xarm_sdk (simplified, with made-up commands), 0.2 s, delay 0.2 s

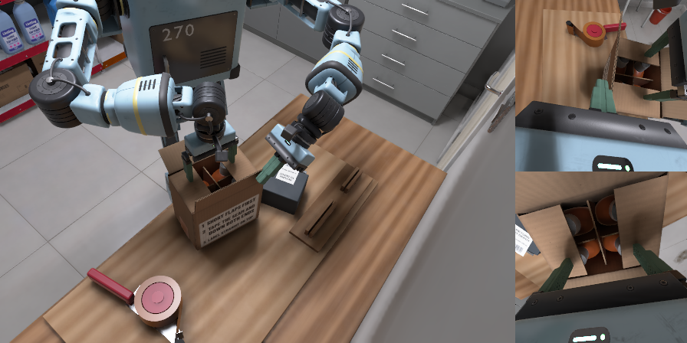R 465 -116 215, 1 -1 -100, 12 -99 1, 110. L 578 -32 257, 9 -71 -70, -99 -11 -1, 0. Base. Camera 1008 -331 938, -52 34 -78, 46 88 8
right.set_servo_cartesian([465.4, -116.2, 215.0, 179.5, -0.3, 6.8])
right.set_gripper_position(849)
left.set_servo_cartesian([577.5, -31.6, 256.6, -179.3, -45.5, -84.0])
left.set_gripper_position(0)
base.move(0.0, 0.0, 0.0)

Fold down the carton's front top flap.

right.set_servo_cartesian([465.3, -116.2, 212.6, 179.6, -0.3, 6.8])
left.set_servo_cartesian([532.3, -37.2, 253.3, -179.5, -45.6, -83.9])
base.move(0.1, -0.2, 0.0)
